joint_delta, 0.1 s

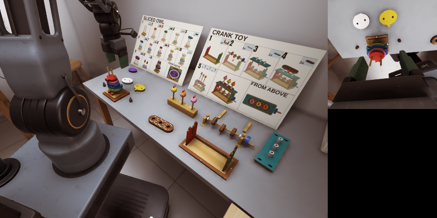R joints -11 14 114 0 52 33, 450 77 921, 0 0 -100, -38 -93 0, 79. Torso joints 426. Base. Camera -122 -317 1227, 71 23 -67, 29 -96 -2

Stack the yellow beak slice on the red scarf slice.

R554564464496475417500 B500500500
